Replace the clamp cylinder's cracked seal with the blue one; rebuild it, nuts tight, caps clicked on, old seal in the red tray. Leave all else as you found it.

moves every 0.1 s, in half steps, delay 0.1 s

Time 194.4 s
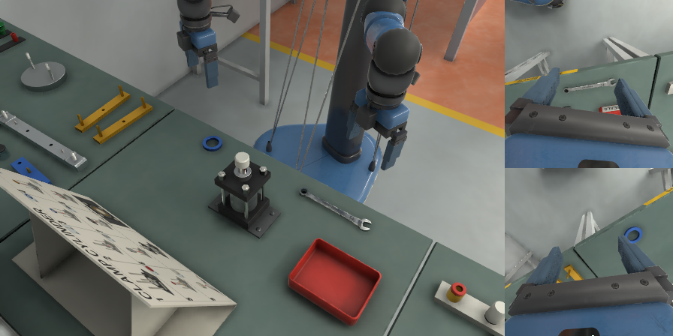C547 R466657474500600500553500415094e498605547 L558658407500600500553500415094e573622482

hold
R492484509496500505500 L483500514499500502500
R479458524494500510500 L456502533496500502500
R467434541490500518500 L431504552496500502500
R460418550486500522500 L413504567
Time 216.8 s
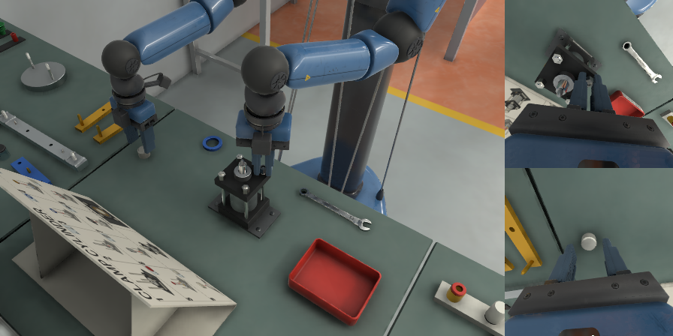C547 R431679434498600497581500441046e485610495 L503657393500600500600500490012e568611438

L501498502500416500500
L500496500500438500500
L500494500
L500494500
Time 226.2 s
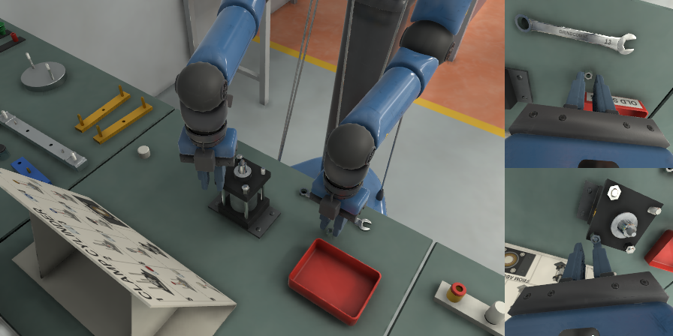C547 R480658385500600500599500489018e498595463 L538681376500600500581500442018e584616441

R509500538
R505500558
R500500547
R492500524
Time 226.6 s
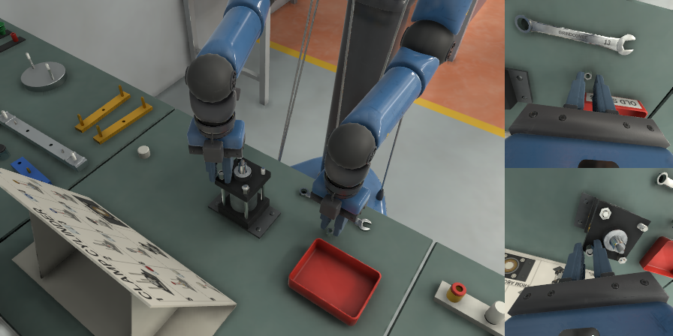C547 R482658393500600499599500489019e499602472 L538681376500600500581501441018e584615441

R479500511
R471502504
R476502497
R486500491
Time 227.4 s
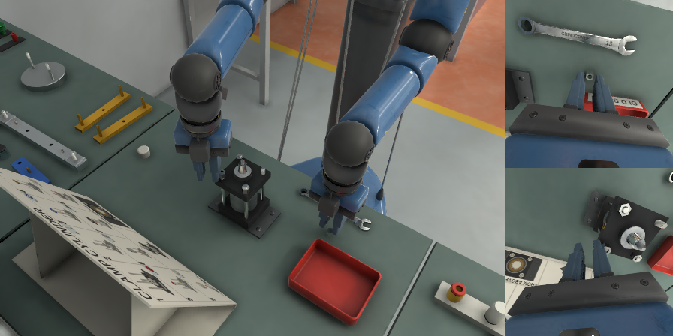C547 R476658387500600500599500488017e496595464 L537681376500600500581500441018e584615441

R521498493
R527498500
R520498503
R511500508
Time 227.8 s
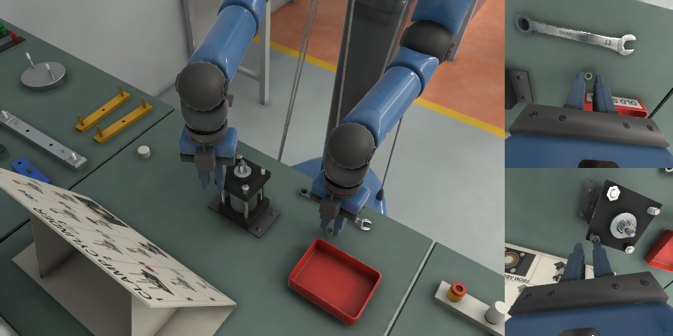C547 R480658385500600500599500489018e498595464 L538681376500600500581500442018e584615441

R508500520
R510500528
R508500520
hold
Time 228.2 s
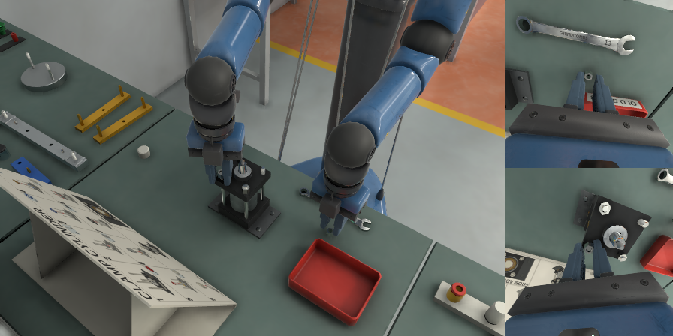C547 R482658390500600500599500488018e499599468 L538681376500600500581500441018e584615441

hold
hold
hold
hold
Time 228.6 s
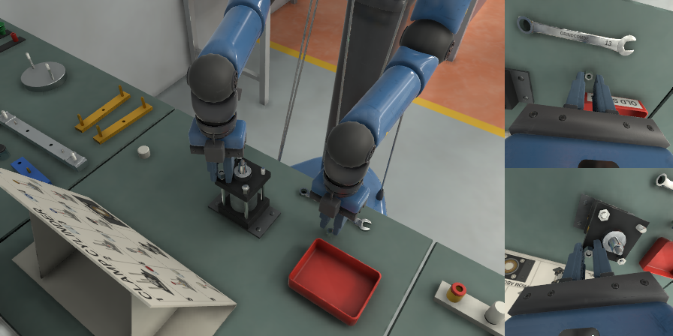C547 R483658390500600500599500488018e499599468 L538681376500600500581500441018e584615441

R500494500500502500500
R500490500500506500482
hold
R500498500
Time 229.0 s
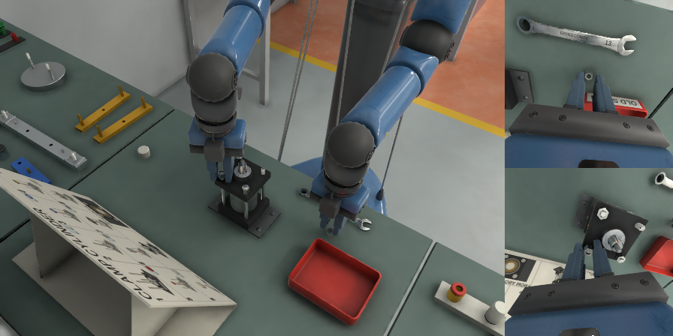C547 R483657390500600500599500486018e499599468 L538681376500600500581500441018e584615441

hold
hold
hold
R501498502500492500500
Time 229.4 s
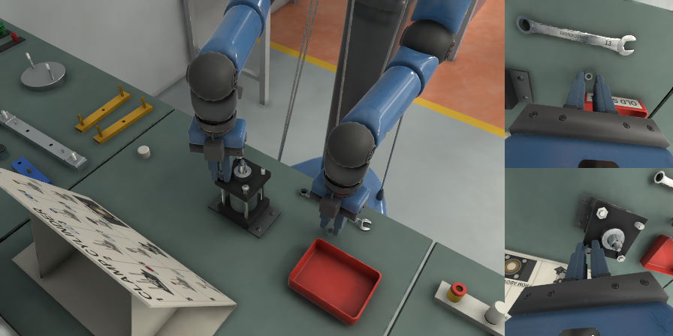C547 R483657390500600500599500486012e499599468 L538681376500600500581500441018e584615441

R501498502500456500500
R500500500500416500500
R500500500500400500500
R500500500498398501500
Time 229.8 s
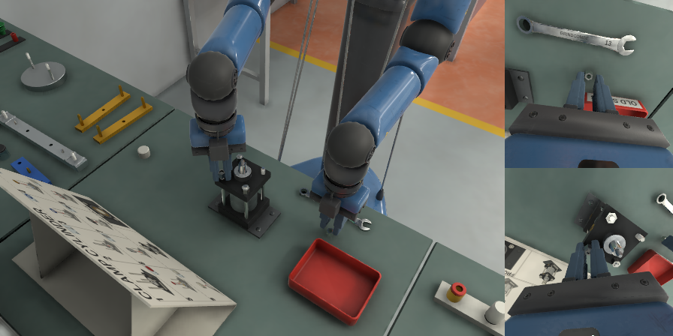C547 R483657390500600500596500529012e499599468 L538681376500600500581500441018e584615441

R500500500498398501500
R501498502500398500500
R501498502500396500500
R500498500500404500500
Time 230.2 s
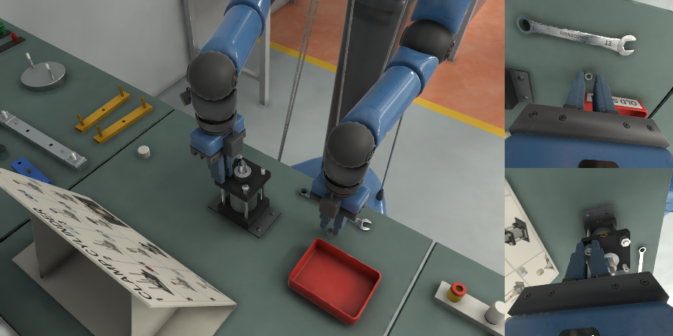C547 R483656390500600500546500589012e499599468 L538681376500600500581500441018e584615441

R500496500500442500500
R500492500500480500500
hold
hold
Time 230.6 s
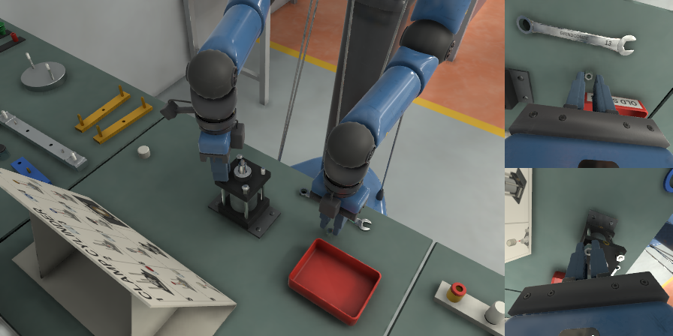C547 R483656390500600500511500599012e499599468 L538681376500600500581500441018e584615441

hold
R498488501 L485482501500522500500
R497474504500504500500 L470464502500548500500
R491458514500516500500 L458450506500568500500
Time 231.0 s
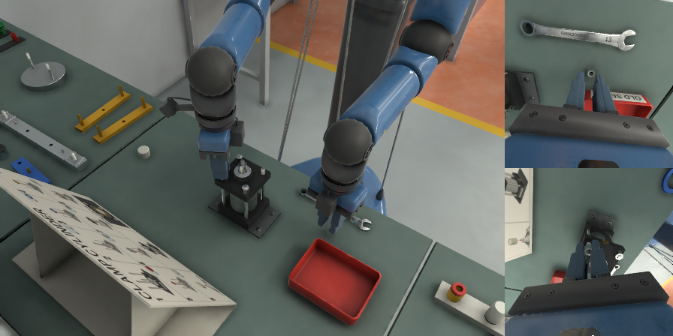C547 R482653390500600500513500599012e499599468 L534677376500600500569500428018e583615440

R482444530498530501500 L450442508500580500500
R468434548494546501500 L446438508500586500500
R458436567489560501500 L444436509500588500500
R447452584487568500500 L442434510500590500500
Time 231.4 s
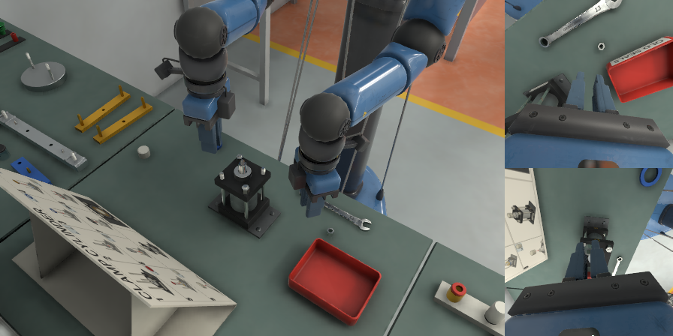C547 R476639400499600494545506589012e498605477 L522664378500600500511500401018e577613436

R439472595485572501500 L442436510499590498500
R434490599487574500500 L441446508500590500500
R434504599487572497500 L438460507500588500500
R440526589497572495500 L432478508500586500500
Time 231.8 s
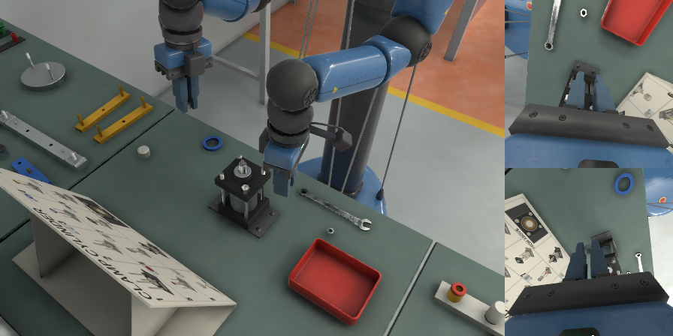C547 R462636421494599485585513551012e497613495 L509652380500600500445500416018e567609432

R451548575508574489500 L430490509500582500500
R463578555511574487500 L438500507500570500500
R473602539511572487500 L453506504500552500500
R480614531511572490500 L474504502500528500500
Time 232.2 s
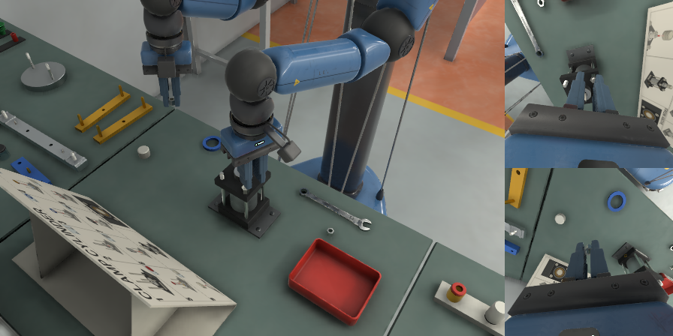C547 R453652435497600495600503497012e497615502 L495651381500600500410500456018e558604429

R484616526509572491500
R486610525504566495500
R489600522500556500500 L503500501501500502500
R490580516498540501500
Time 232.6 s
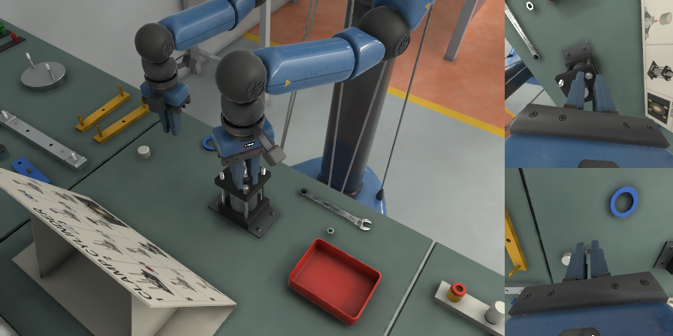C547 R450677440501600500586500449012e497615504 L494651382500600500408500460018e558603429

R493558508498524501500
R496536502501512502500
R500520500
R502508499
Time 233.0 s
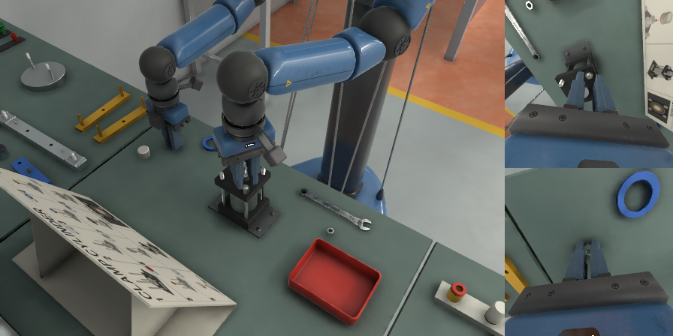C547 R449687441500600500580500439012e496615504 L494651381500600500408500460018e558604429

hold
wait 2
R500500500
hold
L500500500
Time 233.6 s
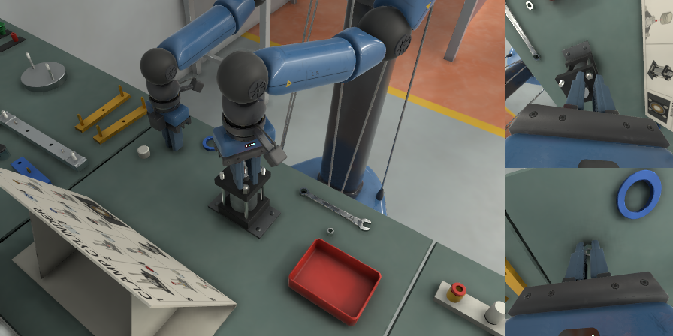C547 R449687441500600500580500440012e496615504 L494651382500600500408500460018e558604429

L499508498
L499516498498498501500
L500522500
L500522500
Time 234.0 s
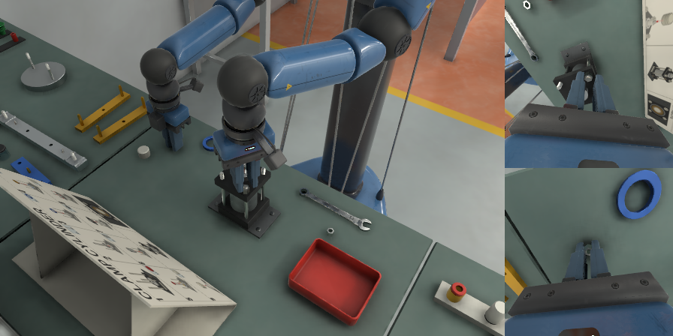C547 R449687441500600500580500440012e496615504 L494655381500600500409500459018e558604429

L500518500
L500514500
L500508500
hold
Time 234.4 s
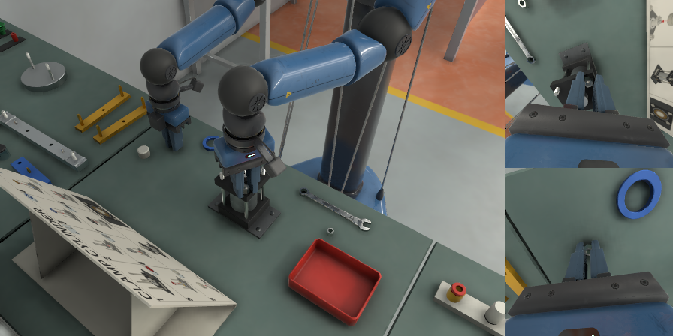C547 R449687441500600500580500440012e496615504 L494658381499600500409499459018e558604429

hold
L501498502500500500482
hold
L500500500
hold
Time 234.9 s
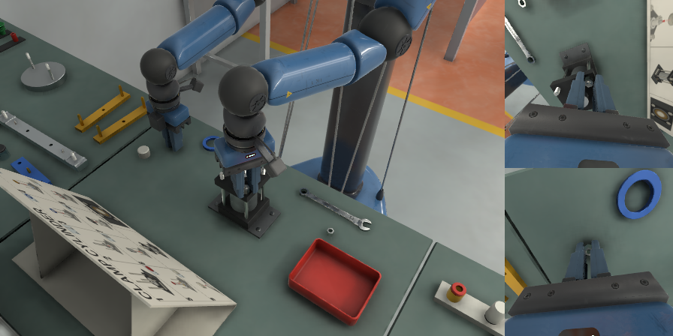C547 R449687441500600500580500440012e496615504 L494658381499600500409499459013e558604430

hold
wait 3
R500500500500500500510 L500500500500456500500
R500500500500500500506 L500500500500412500500
L500500500500400500500
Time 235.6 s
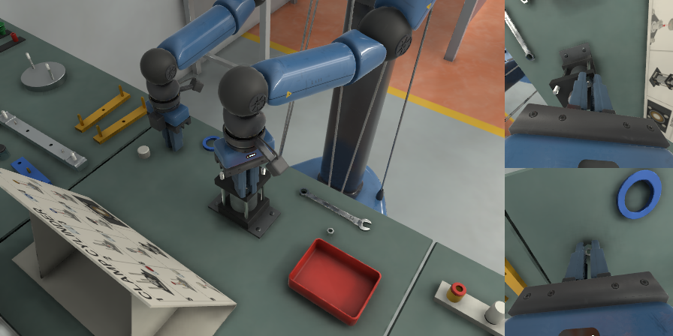C547 R449687441500600500580500440012e496615504 L494658381500600500421500439012e558604430

L500500500500398500500
L500500500500398500500
L500500500501398502500
L500500500501398502500
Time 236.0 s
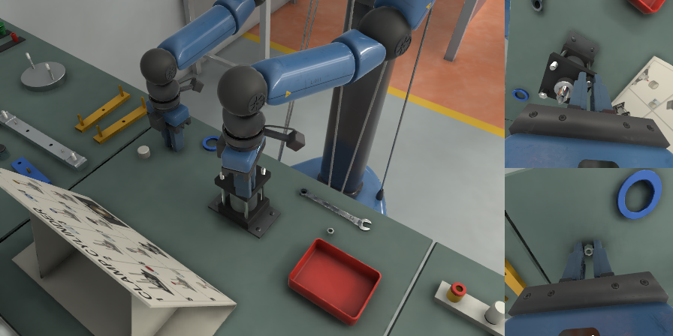C547 R449687441500600500580500440018e496615504 L494658381500600500487500401012e558604429

R500496500 L500500500500406500510
R500476500 L500500500500442500506
R501460502
R500470500
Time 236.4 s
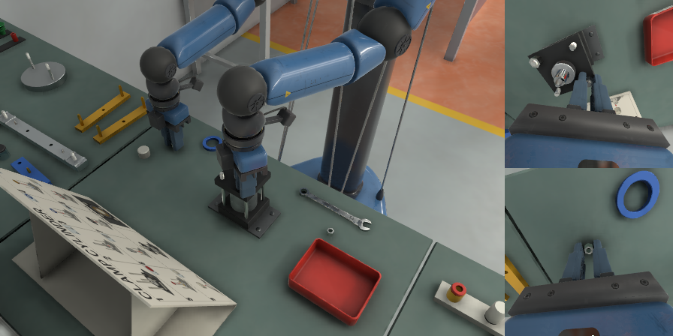C547 R449683441500600500580500440018e497615505 L494658381500600500541500409020e558604429

R500490500 L500500500500500500500
hold
hold
hold
hold
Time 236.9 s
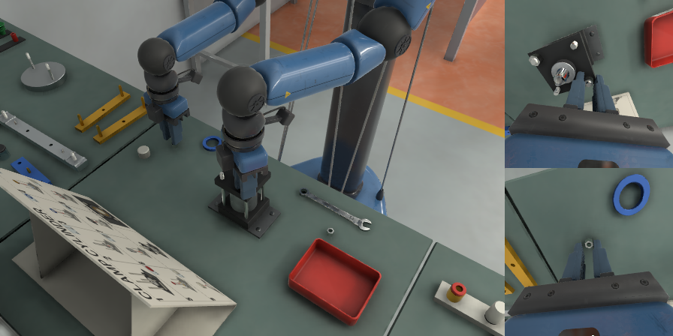C547 R449681441500600500580500440018e497615505 L494658381500600500541500409018e558604429

L488498490
L479498481
L485498483
L493500486
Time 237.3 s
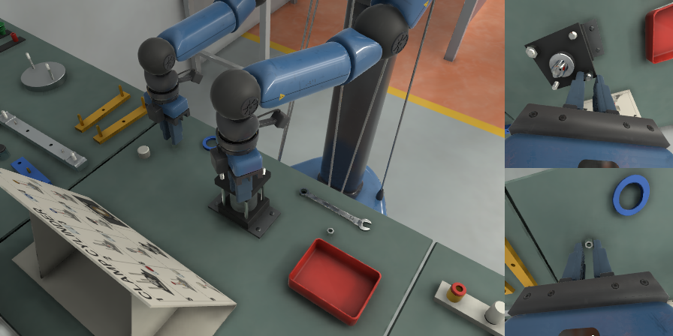C547 R449681441500600500580500440018e497615505 L491658379500600500541500409019e555601427

L502500478
L510500472
L516500478
L519500493
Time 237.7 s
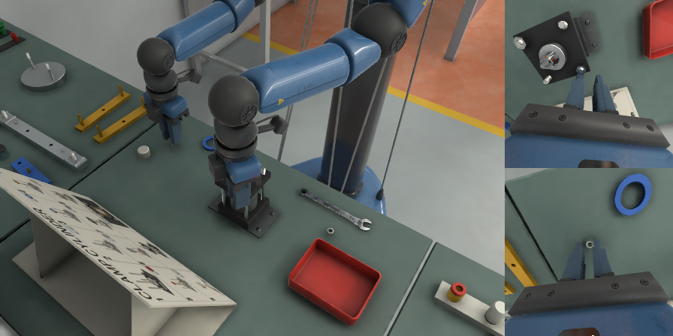C547 R448681441500600500580500440018e497615505 L492658375500600500541500409019e555600425

L540500511
L557500527
L542500528
L517498520
